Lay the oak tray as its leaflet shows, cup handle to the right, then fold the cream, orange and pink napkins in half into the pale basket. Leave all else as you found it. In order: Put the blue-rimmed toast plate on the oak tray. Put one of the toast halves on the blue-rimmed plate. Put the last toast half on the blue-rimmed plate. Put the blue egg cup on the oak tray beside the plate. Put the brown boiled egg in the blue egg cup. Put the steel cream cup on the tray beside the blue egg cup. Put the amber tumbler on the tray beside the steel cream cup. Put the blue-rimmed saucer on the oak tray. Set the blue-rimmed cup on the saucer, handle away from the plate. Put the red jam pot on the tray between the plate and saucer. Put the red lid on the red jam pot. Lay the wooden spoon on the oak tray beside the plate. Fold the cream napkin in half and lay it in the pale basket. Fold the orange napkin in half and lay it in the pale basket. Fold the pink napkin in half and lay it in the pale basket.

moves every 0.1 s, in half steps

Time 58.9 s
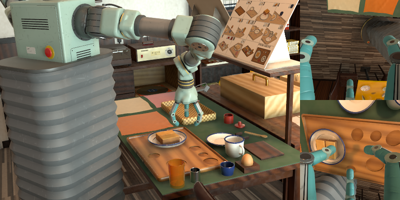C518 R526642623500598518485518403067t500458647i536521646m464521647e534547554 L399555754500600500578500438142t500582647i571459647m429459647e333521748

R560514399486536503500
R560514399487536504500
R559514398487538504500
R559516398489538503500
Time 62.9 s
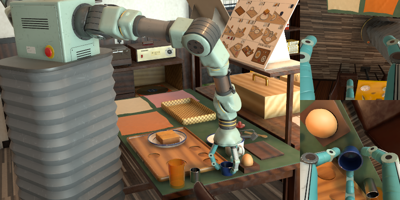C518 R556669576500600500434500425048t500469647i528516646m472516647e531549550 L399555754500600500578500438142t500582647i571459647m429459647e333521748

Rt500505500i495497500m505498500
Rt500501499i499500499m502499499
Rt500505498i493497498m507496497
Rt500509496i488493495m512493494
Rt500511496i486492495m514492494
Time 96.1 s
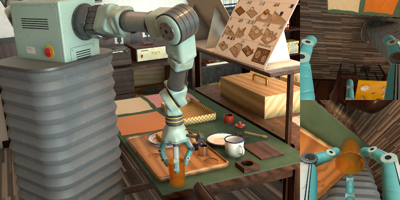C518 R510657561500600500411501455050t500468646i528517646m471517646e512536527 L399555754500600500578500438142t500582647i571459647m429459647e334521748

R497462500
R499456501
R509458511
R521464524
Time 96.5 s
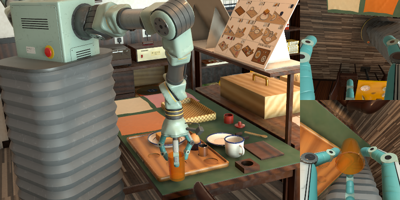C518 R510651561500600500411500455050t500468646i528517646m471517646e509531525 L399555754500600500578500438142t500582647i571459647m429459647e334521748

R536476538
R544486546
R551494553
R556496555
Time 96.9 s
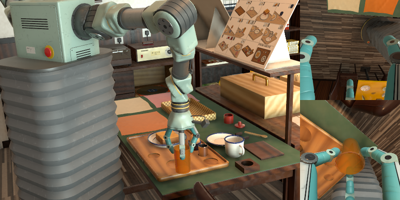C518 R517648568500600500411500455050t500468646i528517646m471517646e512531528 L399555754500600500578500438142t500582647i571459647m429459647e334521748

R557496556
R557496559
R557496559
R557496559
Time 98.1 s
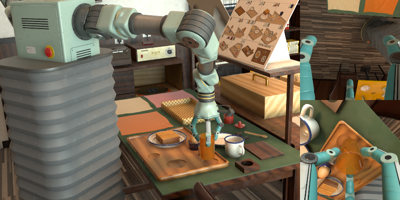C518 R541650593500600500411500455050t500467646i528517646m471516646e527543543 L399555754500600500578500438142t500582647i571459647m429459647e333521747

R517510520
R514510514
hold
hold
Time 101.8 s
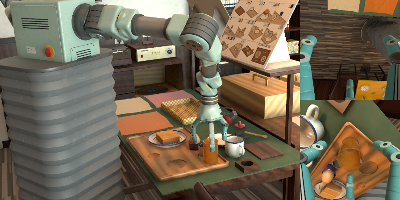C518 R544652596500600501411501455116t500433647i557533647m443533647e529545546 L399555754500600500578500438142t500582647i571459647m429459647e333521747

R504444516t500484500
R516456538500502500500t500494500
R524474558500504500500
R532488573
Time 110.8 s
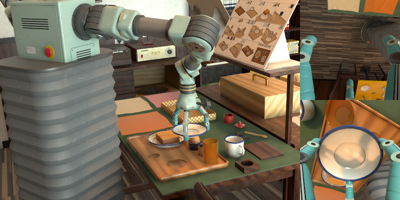C518 R525645607500600500402500478121t500429648i560532647m441532648e531547548 L399555754500600500578500438142t500582647i571459647m429459647e333521747

R435502441500510500500
R440514447500508500500
R449528455500506500500
R463542469
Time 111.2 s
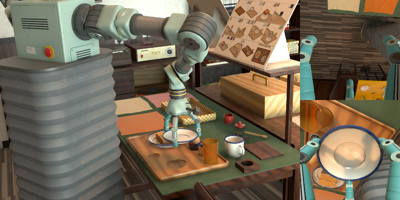C518 R515647598500600500402500483121t500428648i560532647m441532648e528545544 L399555754500600500578500438142t500582647i571459647m429459647e333521747

R476552482i484490502m514490501
R487554490
R493552496
R494546497
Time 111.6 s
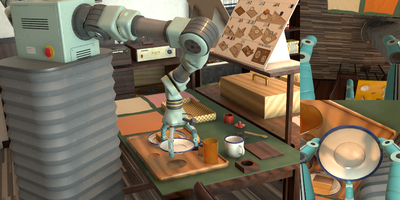C518 R512656595500600500401500483121t500428648i560532648m441531647e530549547 L399555754500600500578500438142t500582647i571459647m429459647e333521748

R496542499
R497536497e513522527
R497530497
R497524497
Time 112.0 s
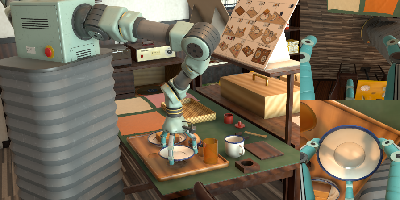C518 R512663595500600500401500483121t500428648i560532648m441531647e531553551 L399555754500600500578500438142t500582647i571459647m429459647e333521747

R496518499
R496512499
hold
hold
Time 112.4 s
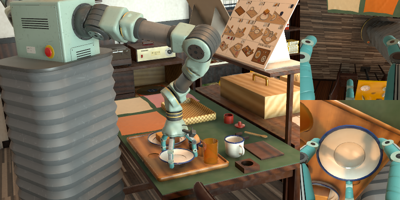C518 R512666595500600500401500483121t500428648i560532648m441531647e532554553 L399555754500600500578500438142t500582647i571459647m429459647e333521747

hold
R497502500
R497506500
R497510500
R497512500
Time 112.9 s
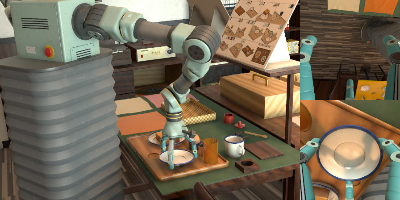C518 R512667595500600500401500483121t500428648i560532648m441531647e532555553 L399555754500600500578500438142t500582647i571459647m429459647e333521747

R496514499
R496514499
R497512500
R499508499
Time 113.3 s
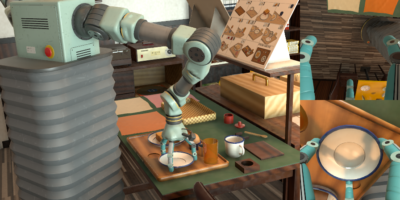C518 R511669595500600500401500483121t500428648i560532648m441531647e533557555 L399555754500600500578500438142t500582647i571459647m429459647e333521747

hold
R499502499
hold
Ri485489502m514490502
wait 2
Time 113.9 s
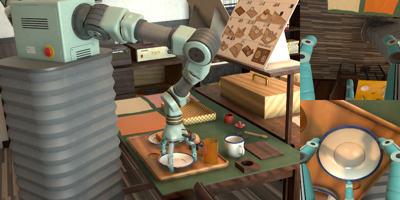C518 R511670595500600500401499483122t500427647i560531647m441531647e533557555 L399555754500600500578500438142t500582647i571459647m429459647e333521747

Rt500506501i492495501m507495501
R499500499t500501500i500500501m500500501
Rt500499500i501501500m499501500
R499498499t500498500i503502500m498501500
Rt500496500i503502500m497501500
Rt500493500i507505500m493505500
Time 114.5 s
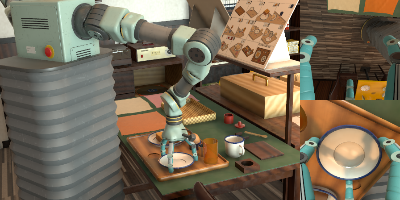C518 R511670595500600500401500483130t500424647i564534647m438533647e533558555 L399555754500600500578500438142t500582647i571459647m429459647e333521747

Rt500495500i507506500m492507500
Rt500498500m495506500
Ri501503500
Rt500501500
Ri499500499m501500499
hold
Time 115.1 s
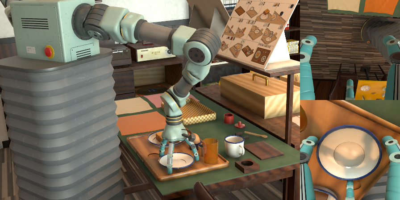C518 R511670595500600500401500483142t500421647i569539647m432539647e533558555 L399555754500600500578500438142t500582647i571459647m429459647e333521747

R499492499
R499482499
R499470499
R499458499
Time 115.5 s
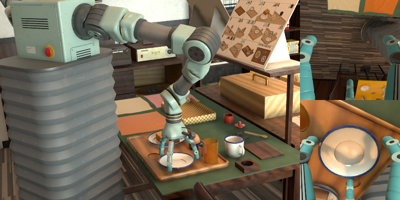C518 R511667595500600500401500483142t500421647i569539646m432539646e532556554 L399555754500600500578500438142t500582647i571459647m429459647e333521747

R499458499
hold
hold
hold
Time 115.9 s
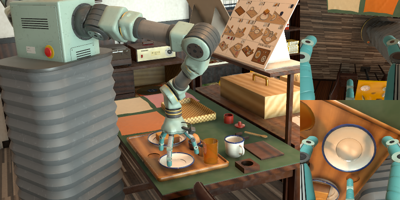C518 R511663595500600500401500483142t500421647i569539646m432539646e532553551 L399555754500600500578500438142t500582647i571459647m429459647e333521747

hold
R499472499t500504499i496498500m504497500
R499446499t500512499i489494500m511494500
R499420499i489494500m511494500
R503412500t500510500i490494500m511494500
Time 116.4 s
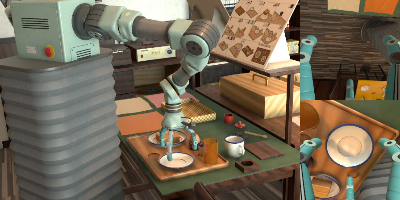C518 R512657595500600500401500483122t500430646i560534647m441534646e530549548 L399555754500600500578500438142t500582647i571459647m429459647e333521747

R523418506500506500500t500506500i490494500m511494500
R547434512500510500500t500505500i490495500m509494500
R572456521500516500500t500505500i495498500m505497500
R586474526500518500500t500507500i496498500m503498500
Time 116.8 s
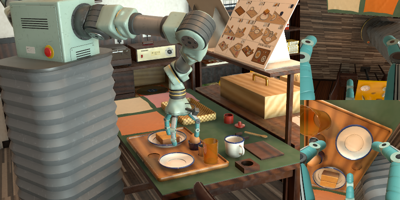C518 R517645597500600500401500488101t500438646i550529647m451528646e527543543 L399555754500600500578500438142t500582647i571459647m429459647e333521747

R594486528500518500500t500503500i499499500
R595490529500518500500t500501501i492495500m507496500
R595492526500518500500t500501500i499499500m501500500
R595492526501520499500t500503500i497498500m503498500
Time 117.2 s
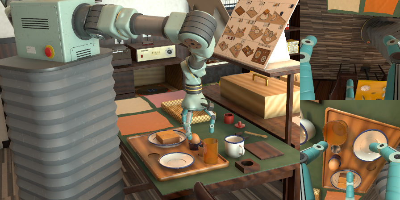C518 R533644602500600500400500498093t500441647i545526647m455526646e529543545 L399555754500600500578500438142t500582647i571459647m429459647e333521748

R595494526501522499500t500504500i503502500m497502500
R596494528501522499500t500503500i502501500m498501500
R596496528500518500500
R595498526500514500500
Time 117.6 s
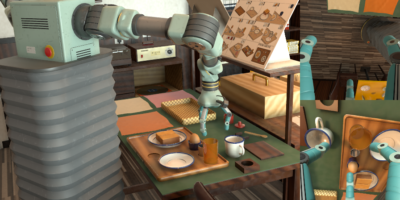C518 R548643606500600500400500509093t500445647i547527647m453527646e532546550 L399555754500600500578500438142t500582647i571459647m429459647e333521747

R591502525500512500500
R585504522500510497500
R576512519500510497500e526516551
R567520515500508497500
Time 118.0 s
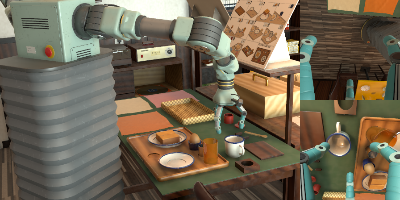C518 R563644610500600500401500516093t500445647i547527647m453527646e535549556 L399555754500600500578500438142t500582647i571459647m429459647e333521747

R550534512
R531546508
R514552503
R506552500500500500500
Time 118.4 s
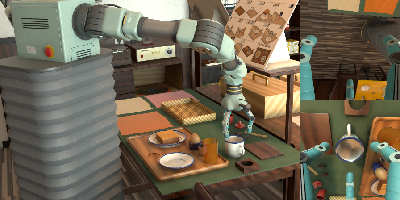C518 R569651612500600500402500518093t500445647i547527647m453527646e538552563 L399555754500600500578500438142t500582647i571459647m429459647e333521747

R500546500
R499540499
R496534499
R497528500
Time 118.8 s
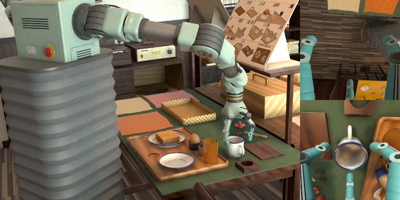C518 R570659612500600500402500518093t500445647i547527647m453527646e538556566 L399555754500600500578500438142t500582647i571459647m429459647e333521747

R499522499
R499516499
R499508499
hold
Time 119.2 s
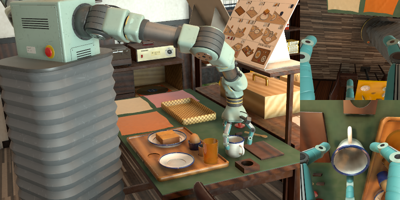C518 R570662612500600500402500518093t500445647i547527647m453527646e539558568 L399555754500600500578500438142t500582647i571459647m429459647e333521747

hold
R497498500
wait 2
Rt500508500i493496500m508496500
Rt500512500i490494500m511494500
Rt500511500i490494500
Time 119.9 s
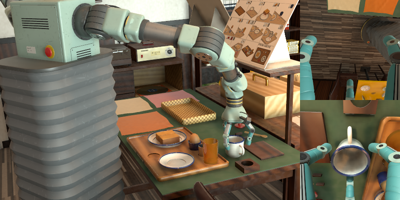C518 R570662612500600500402500518082t500451647i543525647m458524647e539558568 L399555754500600500578500438142t500582647i571459647m429459647e333521747

Rt500512500i490494500m510494500
Rt500503500i496498500m504498500
Rt500506498i491495498m508495498
Rt500510497i485492496m514492496
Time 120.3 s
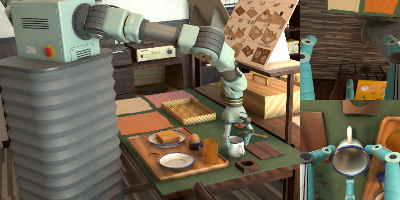C518 R570662612500600500402500518069t500458647i537521647m464521647e539558568 L399555754500600500578500438142t500582647i571459647m429459647e333521747

Rt500513497i482490495m517490495
hold
Ri484491496m516491496
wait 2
R499490499
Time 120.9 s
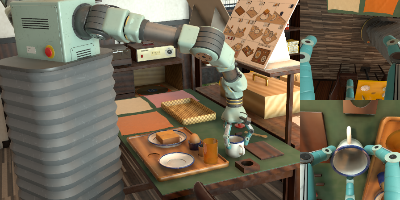C518 R570663612500600500402500518067t500459646i537521646m465520646e539558568 L399555754500600500578500438142t500582647i571459647m429459647e333521747

R499482499
R499472499
R499466499
R496456499
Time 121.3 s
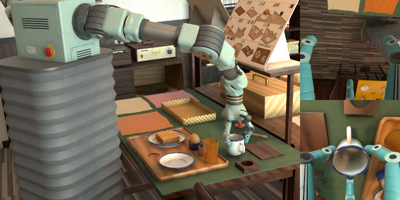C518 R570660612500600500402500518067t500459646i537521646m465520646e538556566 L399555754500600500578500438142t500582647i571459647m429459647e333521747

R497450500
R497442500
R497436500
R496426499
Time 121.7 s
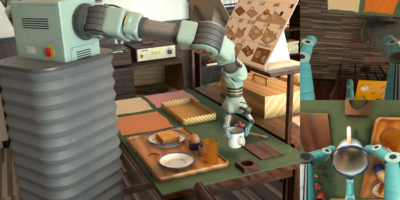C518 R570652612500600500402500518067t500459646i537521646m465520646e538552563 L399555754500600500578500438142t500582647i571459647m429459647e333521747

R493420496
R479420493
R462426490
R439444485
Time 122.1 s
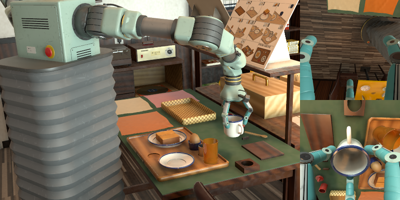C518 R567640612500600500402500518066t500459646i537521646m465520646e536547557 L399555754500600500578500438142t500582647i571459647m429459647e333521747

R424462481500502500500
R415480478
R409490475
R409496475
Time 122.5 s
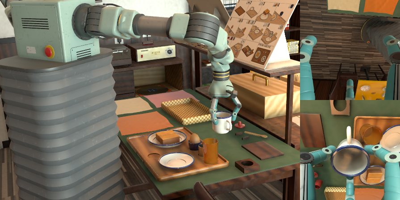C518 R555635608501600500402501519066t500459646i537521646m465520646e532544550 L399555754500600500578500438142t500582647i571459647m429459647e333521747

R408496474
R408496477
R406496475
R406496475
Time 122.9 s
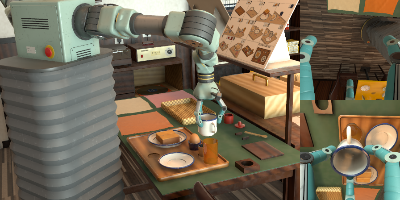C518 R541635604501600500402501519066t500459646i537521646m465520646e528542544 L399555754500600500578500438142t500582647i571459647m429459647e333521747

R406498475
R409498475500502500500
R411500477
R416508476
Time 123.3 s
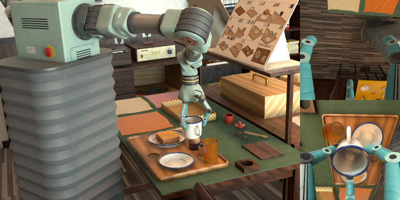C518 R527636600501600500402501519066t500459646i537521646m465520646e525540540 L399555754500600500578500438142t500582647i571459647m429459647e333521747

R423520478
R438534481500500503500
R452544483
R466550486
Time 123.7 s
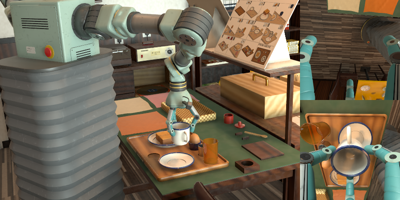C518 R516640597500600500402500519066t500459646i537521646m465520646e525541540 L399555754500600500578500438142t500582647i571459647m429459647e333521747

R476552487
R483548492
R489542494
R490536496
